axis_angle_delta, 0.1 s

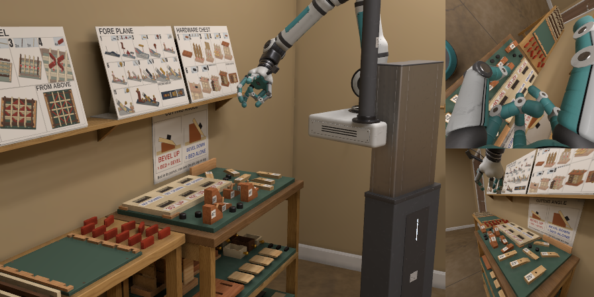R 355 322 1203, -16 68 -71, 96 28 6, 43, tips 0 -39 147, 110 -35 131, 14 20 147, -14 20 147, 20 7 93. Base. Camera -1106 1687 1473, 74 -63 -22, -65 -76 0

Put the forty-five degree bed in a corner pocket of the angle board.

position: 0.0 0.0 -0.2; gripper: 4.2; thumb: 0.0 0.0 0.0; index: 0.2 -0.1 -0.2; middle: 0.0 0.0 0.0; ring: 0.0 0.0 0.0; little: 0.0 0.0 0.1
base: 0.0 0.0 0.0
